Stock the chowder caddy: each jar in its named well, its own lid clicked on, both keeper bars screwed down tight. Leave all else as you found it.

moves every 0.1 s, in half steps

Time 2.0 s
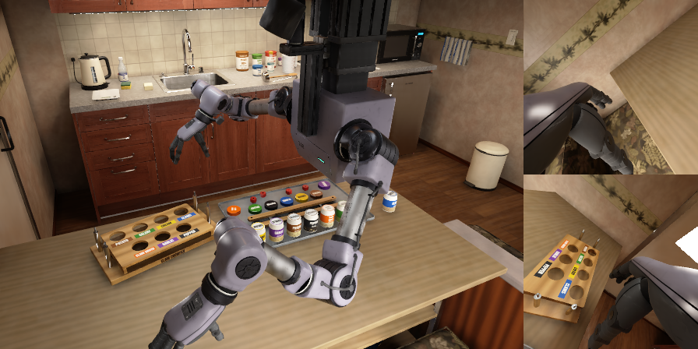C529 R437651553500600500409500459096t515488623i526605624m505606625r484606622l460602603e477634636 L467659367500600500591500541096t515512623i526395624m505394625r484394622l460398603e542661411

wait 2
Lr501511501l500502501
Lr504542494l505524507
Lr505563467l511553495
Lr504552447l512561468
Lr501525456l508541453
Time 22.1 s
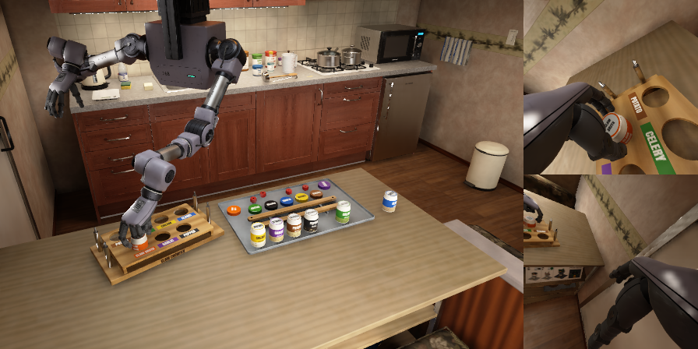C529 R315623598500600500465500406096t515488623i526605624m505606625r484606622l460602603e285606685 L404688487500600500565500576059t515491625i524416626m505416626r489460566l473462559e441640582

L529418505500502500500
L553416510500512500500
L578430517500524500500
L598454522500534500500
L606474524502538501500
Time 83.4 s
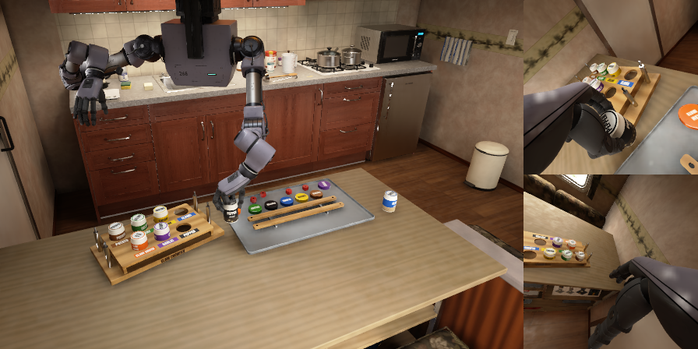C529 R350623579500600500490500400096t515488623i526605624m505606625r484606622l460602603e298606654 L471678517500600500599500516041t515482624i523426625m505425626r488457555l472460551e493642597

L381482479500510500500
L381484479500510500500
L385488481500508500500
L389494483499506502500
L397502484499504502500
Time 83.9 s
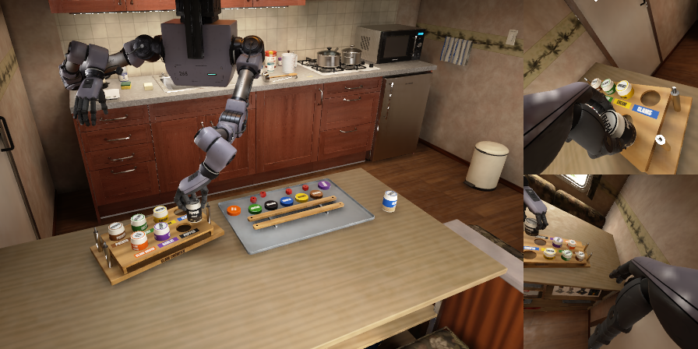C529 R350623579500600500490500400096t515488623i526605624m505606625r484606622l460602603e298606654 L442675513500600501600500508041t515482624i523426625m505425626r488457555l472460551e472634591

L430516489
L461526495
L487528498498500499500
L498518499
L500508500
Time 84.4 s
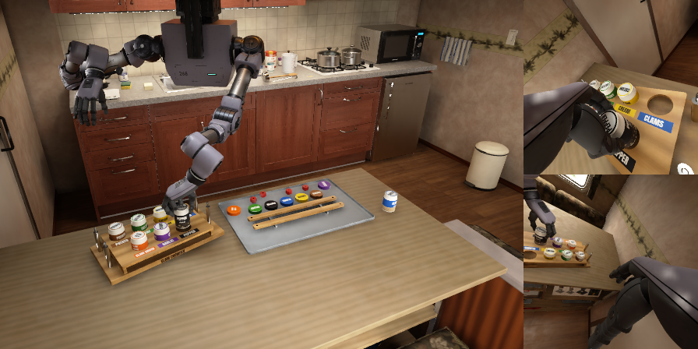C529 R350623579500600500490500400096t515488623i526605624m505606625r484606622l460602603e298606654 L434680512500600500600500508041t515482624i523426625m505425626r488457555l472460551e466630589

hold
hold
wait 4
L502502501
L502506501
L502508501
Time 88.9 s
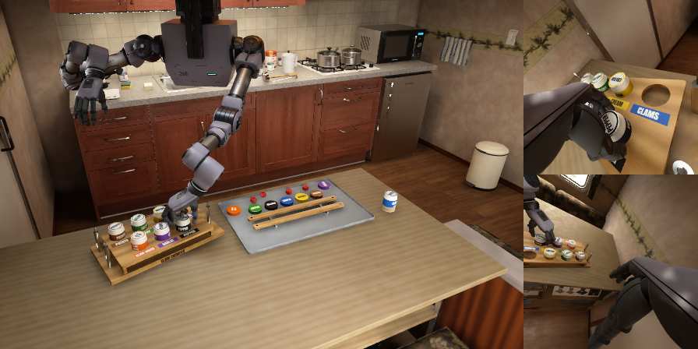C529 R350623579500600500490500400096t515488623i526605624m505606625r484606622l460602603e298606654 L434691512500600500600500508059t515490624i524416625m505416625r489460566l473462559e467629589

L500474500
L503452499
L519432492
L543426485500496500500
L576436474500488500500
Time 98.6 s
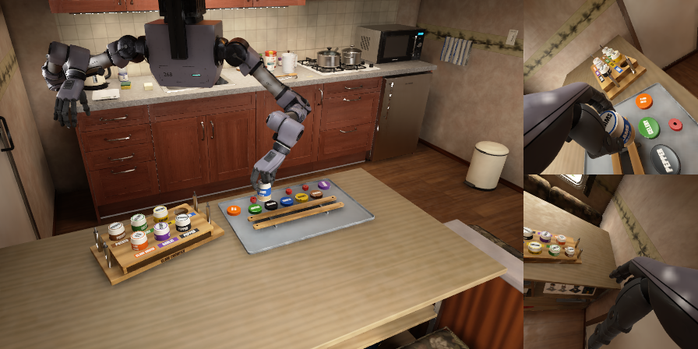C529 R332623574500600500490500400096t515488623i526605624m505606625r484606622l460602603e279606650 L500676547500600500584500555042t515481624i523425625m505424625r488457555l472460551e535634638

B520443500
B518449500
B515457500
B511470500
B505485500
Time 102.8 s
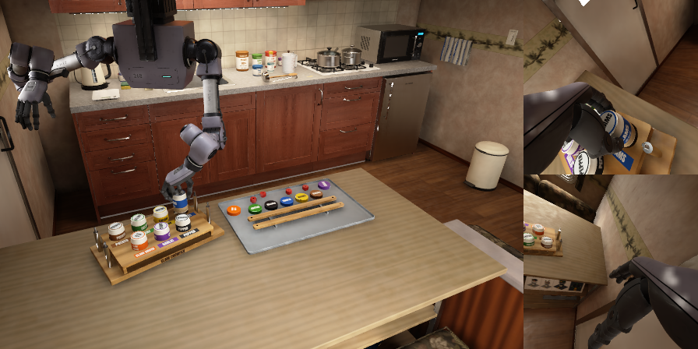C529 R305623568500600500490500400096t515488623i526605624m505606625r484606622l460602603e253606643 L428682536500600500600500508042t515481624i523425625m505424625r488457555l472460551e450657610

L499512502
L500514500
L500516500
L500522500
L500526500
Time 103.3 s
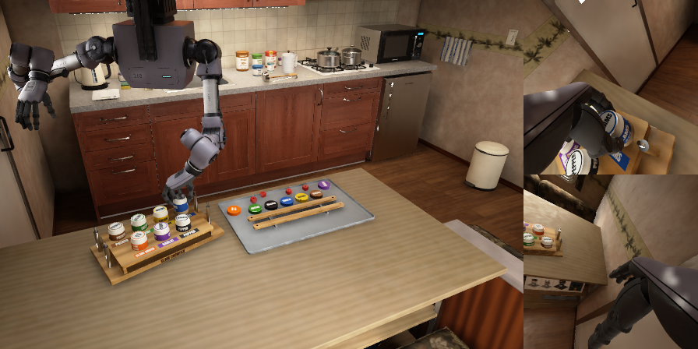C529 R305623568500600500490500400096t515488623i526605624m505606625r484606622l460602603e253606643 L428685536500600500600500508042t515481624i523425625m505424625r488457555l472460551e450658611

L500526500
L500522500
L500518500
L500512500
hold
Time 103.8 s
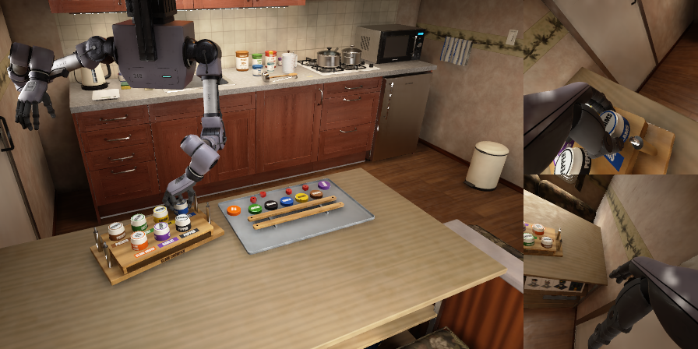C529 R305623568500600500490500400096t515488623i526605624m505606625r484606622l460602603e253606643 L428691536500600500600500508042t515481624i523425625m505424625r488457555l472460551e450658613

hold
L500500500
hold
Lt503476494i499512497m500513496l500499500
Lt501492499i500504500m500504499l500499500
Lt500501500i500499500m500499500l500501500
Ll500501500
Li500499500m500499500
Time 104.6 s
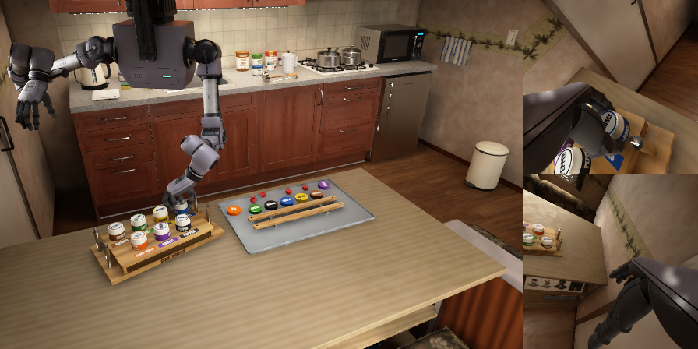C529 R305623568500600500490500400096t515488623i526605624m505606625r484606622l460602603e253606643 L428691536500600500600500508046t515484624i523423626m505422625r488457555l472461551e450659613

Lt500500499i500499500m500499500
Lt500502500i500497500m500497500
Lt500507500i501494500m500493500r500501503l500501502
Lt500508500i501493500m500493500r500501505l500501504
Lt500505500i500496500m500496500r500501506l500501505
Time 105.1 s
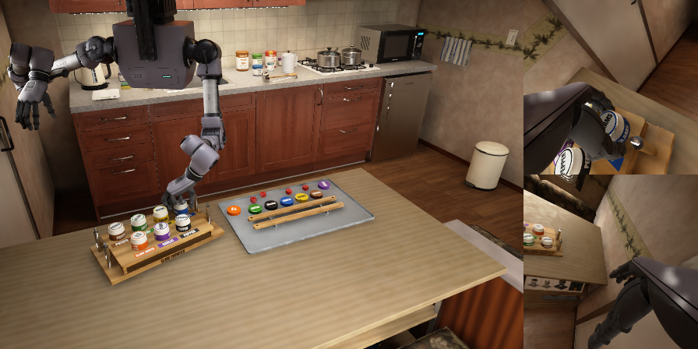C529 R305623568500600500490500400096t515488623i526605624m505606625r484606622l460602603e253606643 L428691536500600500600500508057t514489624i524417626m505416625r488458558l473462553e450659613

Lm500500499r500501505l500501505
Lm500501500r500501505l500501504
Lt501499500m500501500r500501504l500500503
Lr500501503l500500502
L500498500
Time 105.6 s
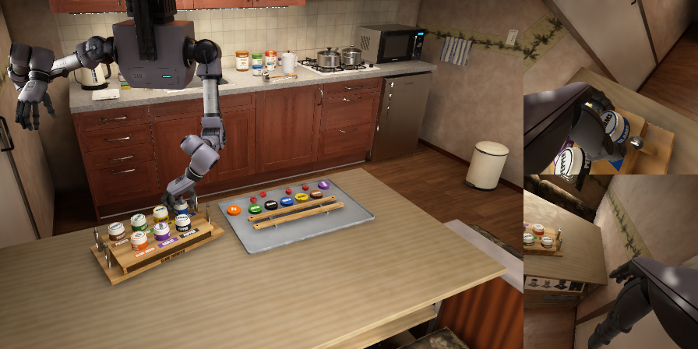C529 R305623568500600500490500400096t515488623i526605624m505606625r484606622l460602603e253606643 L428691536500600500600500508059t515490624i524416626m505416625r489460565l473462559e450659613

hold
L500494500
L500476500
L502456501
L510430502
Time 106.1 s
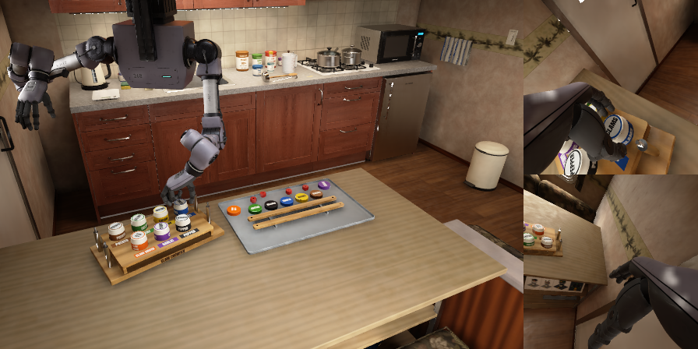C529 R305623568500600500490500400096t515488623i526605624m505606625r484606622l460602603e253606643 L428685536500600500600500508059t515490624i524416626m505416625r489460566l473462559e450658612

L523418508
L551432518500506500500
L578458528502510501500
L595486534502514501500
L603504535500518500500
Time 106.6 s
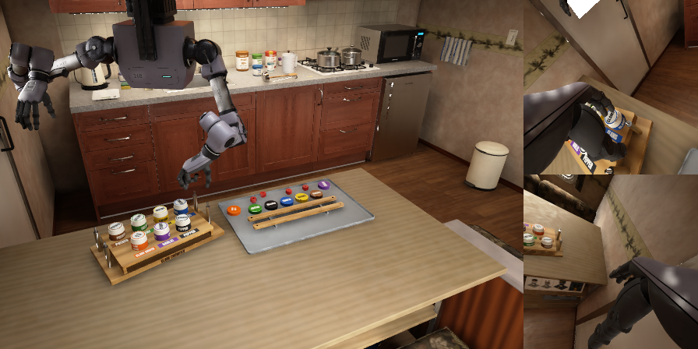C529 R305623568500600500490500400096t515488623i526605624m505606625r484606622l460602603e253606643 L445672542500600500600500500059t515490624i524416626m505416625r489460566l473462559e472654612

L604516538499518502500
L606518539501518503500
L606518539502518501500
L605518536500518500500
L603518535500518500500
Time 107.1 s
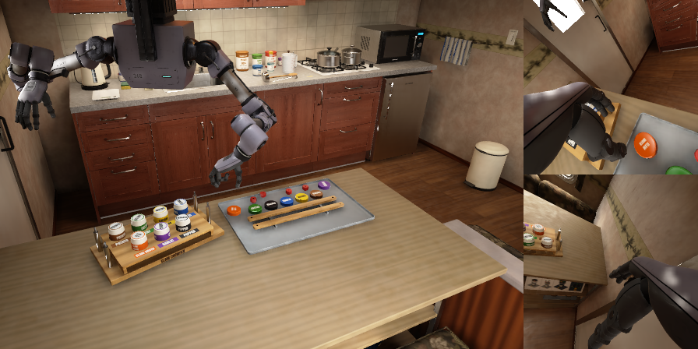C529 R305623568500600500490500400096t515488623i526605624m505606625r484606622l460602603e253606643 L472677551500600500599500484059t515490624i524416626m505416625r489460566l473462559e502640622

L606518537500518500500
L606518539500518500500
L606518539500518500500
L604518538501518498500
L604520538501518498500
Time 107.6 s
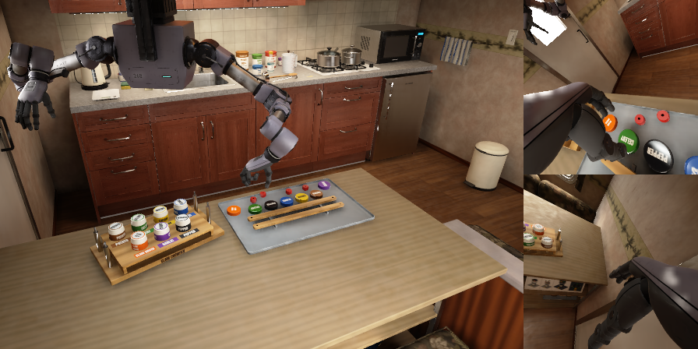C529 R305623568500600500490500400096t515488623i526605624m505606625r484606622l460602603e253606643 L497681560500600500595500469059t515490624i524416626m505416625r489460566l473462559e517624628

L600524536501516498500
L600528536500516500500
L597536535500514500500
L588544533501510498500
L559550521
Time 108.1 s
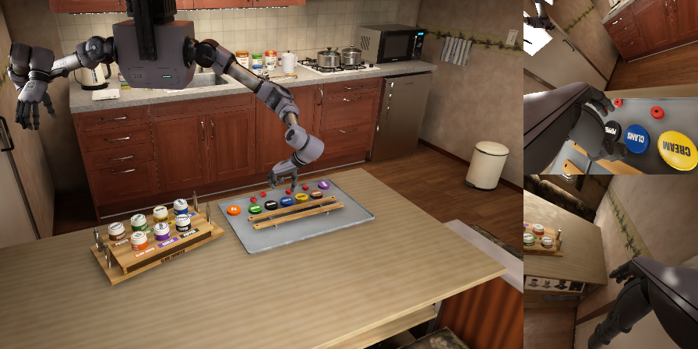C529 R305623568500600500490500400096t515488623i526605624m505606625r484606622l460602603e253606643 L522689568499600500591501458059t515490624i524416626m505416625r489460566l473462559e518621628

L532552513501502498500
L510540502
L500524500
L500514500
L500508500
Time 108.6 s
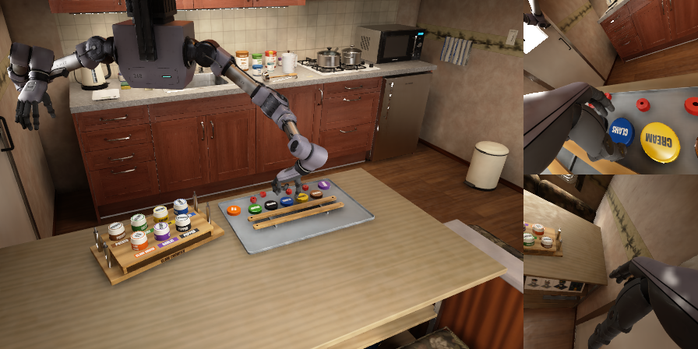C529 R305623568500600500490500400096t515488623i526605624m505606625r484606622l460602603e253606643 L526698570500600500590500457059t515490624i524416626m505416625r489460566l473462559e514627625

hold
hold
hold
L499506497
L498510495
L497518496
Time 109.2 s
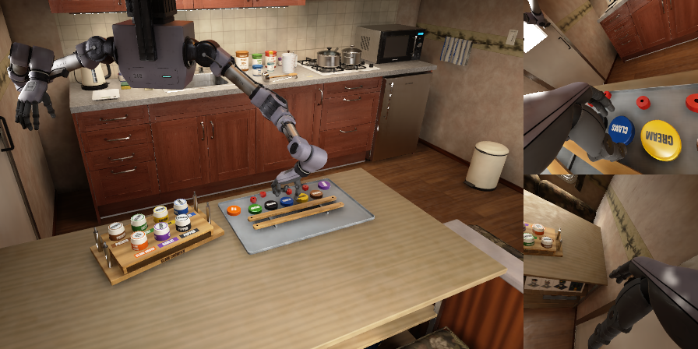C529 R305623568500600500490500400096t515488623i526605624m505606625r484606622l460602603e253606643 L526700569500600500590500457059t515490624i524416626m505416625r489460566l473462559e512628624

L500522500
L502526501
L500524500t500498500i500501500m500502500
L500520500t500494500i500504500m500505500
L500512500t500491500i499508500m500508500
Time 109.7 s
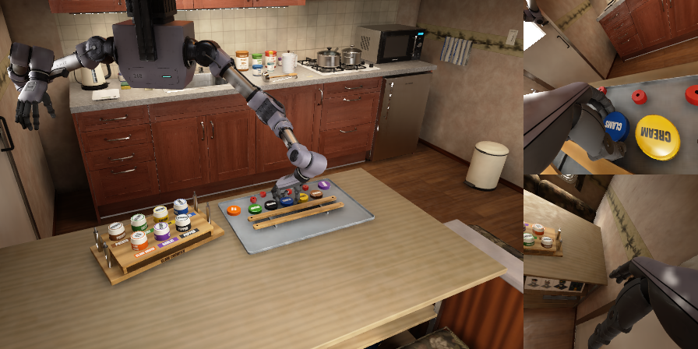C529 R305623568500600500490500400096t515488623i526605624m505606625r484606622l460602603e253606643 L526705570500600500590500457053t515487624i524418626m505419625r489460566l473462559e509632621

Lt500489500i499510500m500510500
L500502500t500494500i499511500m500507500
Lt500491499i500503499m500503499r500500499l500500499
Lt502479496i500507498m500507497r500500497l500500497
Lt503469492i499511497m500511496
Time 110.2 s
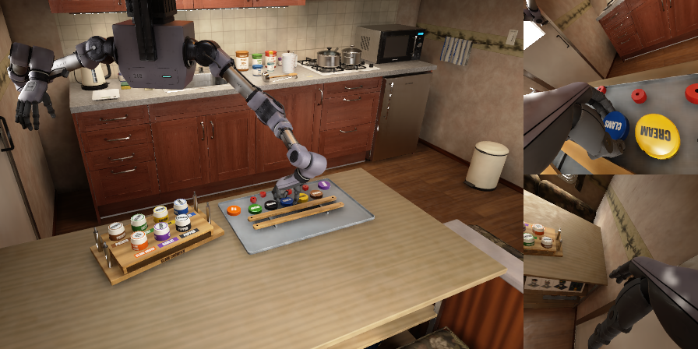C529 R305623568500600500490500400096t515488623i526605624m505606625r484606622l460602603e253606643 L526706569500600500590500457047t515484624i523422625m505422625r489460564l473462558e508632620

Lt503471493i499513498r500500497
Lt502471493i499516497m500515496r500500497l500500498
Ll500500498
L500490500r500500497l500500498
L496472498r500499497l500500498
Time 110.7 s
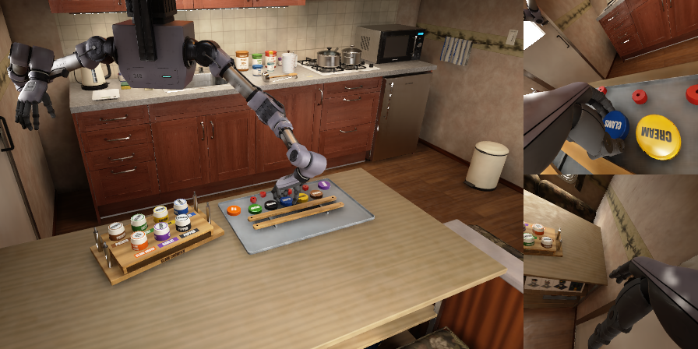C529 R305623568500600500490500400096t515488623i526605624m505606625r484606622l460602603e253606643 L526704569500600500590500457046t515483624i523422625m505422625r489460560l473462555e509632621

L484448492500498500500
L463426485500496500500t503471493r500499498l500499498
L438420477500492500500
L414430471499488502500r500499498l500499498
L401448466501484503500
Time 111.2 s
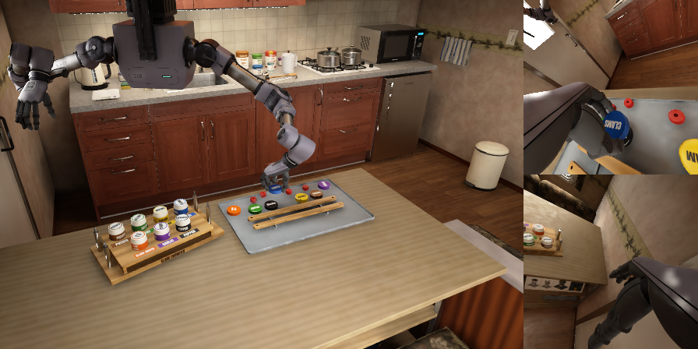C529 R305623568500600500490500400096t515488623i526605624m505606625r484606622l460602603e253606643 L511687564501600500593499463046t515483624i523422625m505423625r488458557l473461552e517623628

L392458462501482503500
L391468460499480502500r500499499l500499499
L388476460499480502500
L388480460499480502500
L388480460499482502500
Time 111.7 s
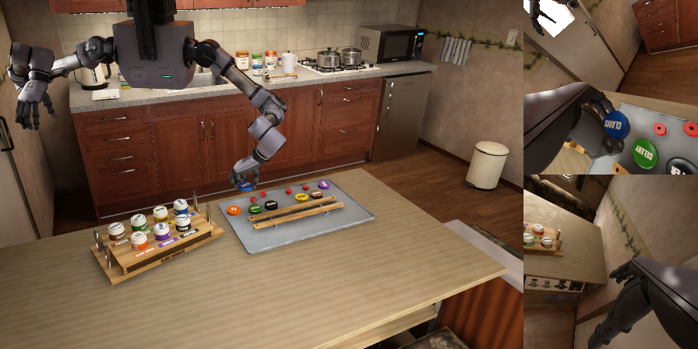C529 R305623568500600500490500400096t515488623i526605624m505606625r484606622l460602603e253606643 L483680555501600500598500479046t515483624i523422625m505423625r488457555l472460551e512630627

L391480460499482502500
L389480459499480502500
L388480460499480502500
L388480460500482500500
L390484461500482500500
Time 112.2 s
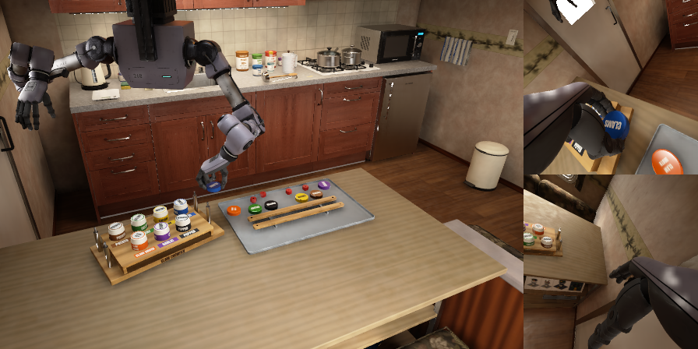C529 R305623568500600500490500400096t515488623i526605624m505606625r484606622l460602603e253606643 L457675546500600500600500494046t515483624i523422625m505423625r488457555l472460551e490647618

L386486460500480500500
L390496461500482500500
L396506462500488500500
L414520471500492500500
L449534482
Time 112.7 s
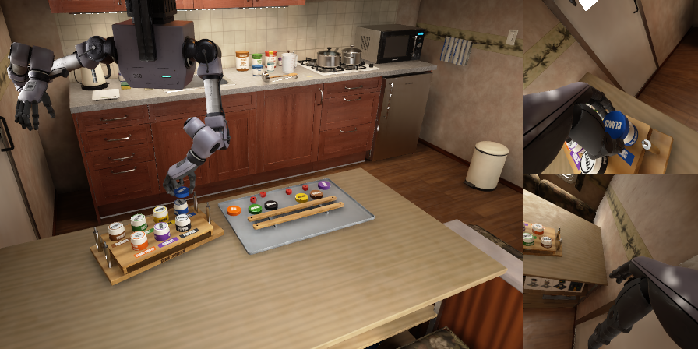C529 R305623568500600500490500400096t515488623i526605624m505606625r484606622l460602603e253606643 L430676537499600501600500508046t515483624i523422625m505423625r488457555l472460551e454657609

L479536492498500499500
L493528497
L498514499t504471493l500499500
hold
hold
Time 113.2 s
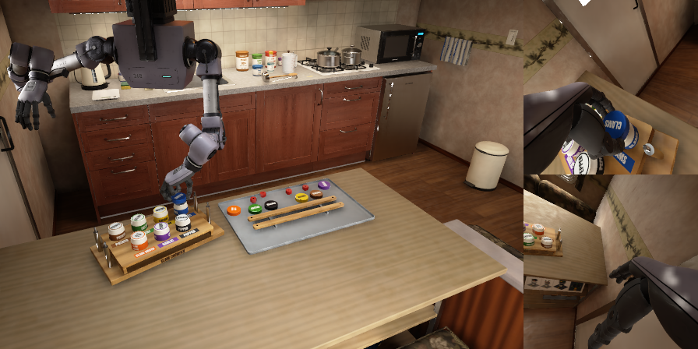C529 R305623568500600500490500400096t515488623i526605624m505606625r484606622l460602603e253606643 L427681536500600500600500508046t516483624i523422625m505423625r488457555l472460551e450658610

hold
hold
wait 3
L502500501501500498500
L501500498501500494500
L499502497501500489500
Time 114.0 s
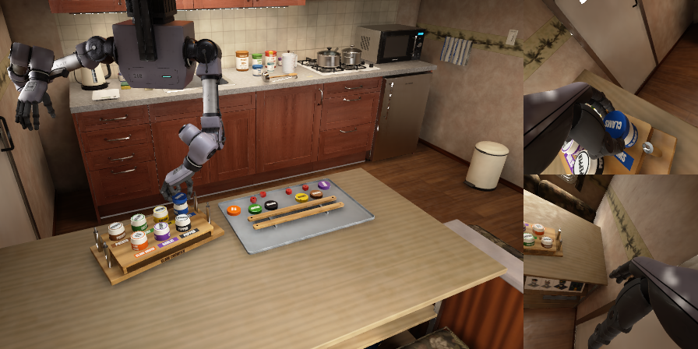C529 R305623568500600500490500400096t515488623i526605624m505606625r484606622l460602603e253606643 L427681536503600500600497508046t516483624i523422625m505423625r488457555l472460551e449657610

L495502496502500486500
L495502497501500483500
L492502498500500480500
L493506501501500483500
L497508501
